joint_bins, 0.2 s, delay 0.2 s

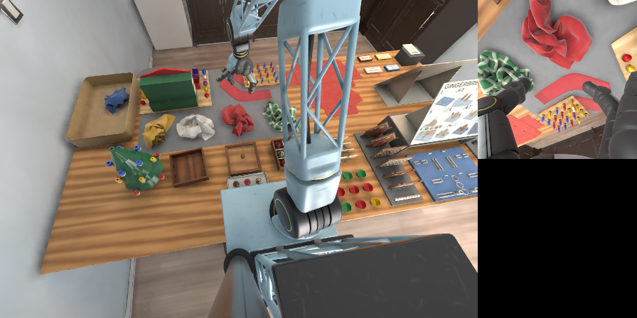R joints -10 28 -3 106 -3 40 -40, 715 70 1016, 10 -5 -99, 65 76 3, 88, tips 0 -57 176, 30 119 162, 0 54 178, -30 125 157. Torso joints 526. Base. Camera 1 194 1655, 43 -7 -90, -15 -99 0

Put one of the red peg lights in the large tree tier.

137 140 128 114 126 122 118 94 128 132 128 128 128 128 128 122 128 128 128 128 128 128 128 128
